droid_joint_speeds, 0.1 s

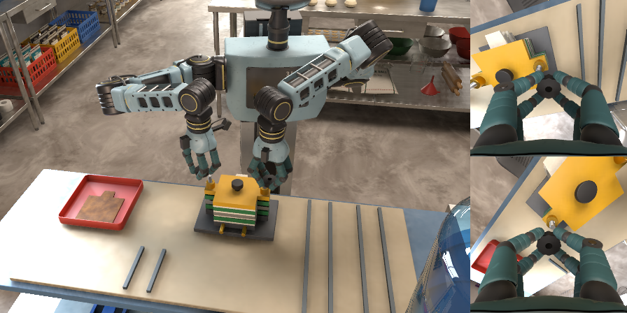R joints 93 61 -73 119 -79 107 -155, 401 -232 185, 0 -1 -100, 83 55 0, 12, tips 19 -14 130, 19 14 130, -19 15 130, -19 -15 130. L joints 132 -5 -123 76 -38 74 122, 451 -59 185, 1 0 -100, 46 89 0, 12, tips 19 14 129, 19 -14 130, -19 -14 129, -19 14 130. Torso joints 671. Base. Camera 1270 -171 897, -79 2 -61, 4 100 -1

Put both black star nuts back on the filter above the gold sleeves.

[0.02, -0.12, -0.01, -0.01, 0.01, 0.01, 0.02, 1.00, 0.000, 0.000, 0.000, 0.000, 0.000, 0.000, 0.000, 0.000, 0.000, 0.000, 0.000, 0.000, 0.09, -0.04, -0.03, 0.09, 0.13, -0.07, 0.47, 1.00, 0.000, 0.000, 0.000, 0.000, 0.000, 0.000, 0.000, 0.000, 0.000, 0.000, 0.000, 0.000, 0.000, 0.000, 0.000, 0.00]
